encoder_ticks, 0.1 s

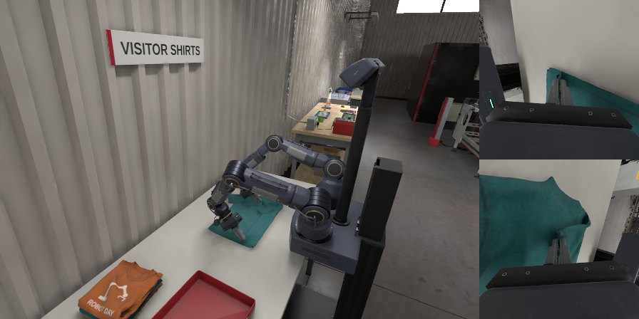R joints -8 78 -6 62 -22 89 89, 450 -160 40, -64 -28 -71, -65 -29 70, 3. L joints 11 70 9 79 -25 81 111, 383 190 33, -71 0 -70, 70 0 -71, 2. Torso joints 590. Base. Camera -66 1118 889, 43 -82 -39, -88 -48 4
1953,2938,1981,2748,1803,3061,3060,3,2169,2839,2151,2947,1759,2967,3305,2,590,0,0,2048

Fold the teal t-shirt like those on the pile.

1953,2952,1980,2731,1801,3070,3055,3,2171,2847,2151,2937,1760,2973,3301,0,590,0,0,2048
